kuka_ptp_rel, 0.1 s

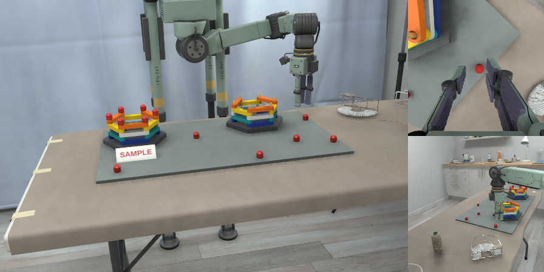R joints -96 99 82 109 78 95 130, 577 307 79, 0 -1 -100, -60 80 0, 33. Torso joints 549. Base. Camera 1828 -242 470, -92 16 -36, 18 98 -4

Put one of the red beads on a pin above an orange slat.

PTP_REL {A1 0.23, A2 -0.28, A3 0.49, A4 -0.50, A5 0.45, A6 -0.29, A7 0.36}
